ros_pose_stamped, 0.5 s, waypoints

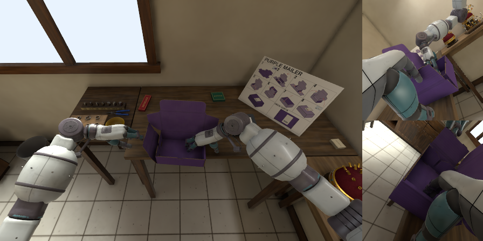R 555 -111 20, 11 -1 -99, 8 100 0, 119, tips 22 -14 152, 30 130 153, 6 133 154. L 542 213 107, 16 -54 -83, -8 83 -55, 44, tips 21 -14 153, 22 -102 155, 8 -54 93. Base. Head 0 49. Camera 129 0 728, 66 0 -75, 0 -100 0
right_pose: {position: {x: 0.5553, y: -0.1109, z: 0.0203}, orientation: {x: 0.038, y: 0.998, z: -0.001, w: 0.057}}
right_gripper: {position: 0.1190}
right_thumb: {thumb_x: 0.0217, thumb_y: -0.0138, thumb_z: 0.1517}
right_index: {index_x: 0.0300, index_y: 0.1299, index_z: 0.1532}
right_middle: {middle_x: 0.0064, middle_y: 0.1327, middle_z: 0.1536}
left_pose: {position: {x: 0.5415, y: 0.2129, z: 0.1071}, orientation: {x: -0.062, y: 0.954, z: -0.285, w: 0.067}}
left_gripper: {position: 0.0439}
left_thumb: {thumb_x: 0.0212, thumb_y: -0.0138, thumb_z: 0.1533}
left_index: {index_x: 0.0215, index_y: -0.1019, index_z: 0.1547}
left_middle: {middle_x: 0.0084, middle_y: -0.0544, middle_z: 0.0932}
base: {forward: 0.0000, left: 0.0000, turn_left: 0.000}
head: {pan: -0.001, tilt: 0.848}

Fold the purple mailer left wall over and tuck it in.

right_pose: {position: {x: 0.5555, y: -0.1122, z: 0.0135}, orientation: {x: 0.037, y: 0.998, z: -0.016, w: 0.052}}
right_thumb: {thumb_x: 0.0218, thumb_y: -0.0140, thumb_z: 0.1523}
right_index: {index_x: 0.0296, index_y: 0.1307, index_z: 0.1531}
right_middle: {middle_x: 0.0058, middle_y: 0.1297, middle_z: 0.1555}
left_pose: {position: {x: 0.5550, y: 0.1338, z: 0.1139}, orientation: {x: 0.044, y: 0.953, z: -0.297, w: 0.029}}
left_gripper: {position: 0.0441}
left_thumb: {thumb_x: 0.0215, thumb_y: -0.0138, thumb_z: 0.1531}
left_index: {index_x: 0.0206, index_y: -0.1034, index_z: 0.1547}
left_middle: {middle_x: 0.0092, middle_y: -0.0544, middle_z: 0.0927}
